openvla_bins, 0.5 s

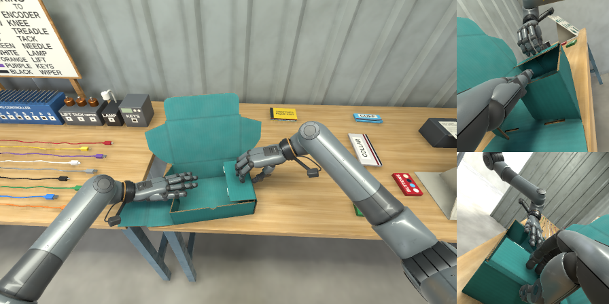R 64 82 661, -35 66 66, -93 -21 -30, 26, tips 17 26 124, 25 67 124, 6 70 124, -15 71 121. L -178 167 695, 41 60 68, -78 62 -8, 26, tips 57 -104 74, 33 -140 100, 6 -152 102, -22 -145 97. Base. Head 0 46. Camera 626, 0 -70 -72

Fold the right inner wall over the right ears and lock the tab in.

128 128 128 128 128 128 70 128 128 128 128 128 128 128 128 128 128 128 128 127 122 130 146 125 130 71 128 128 128 128 128 128 128 128 128 128 128 128 128 128 128 128 128
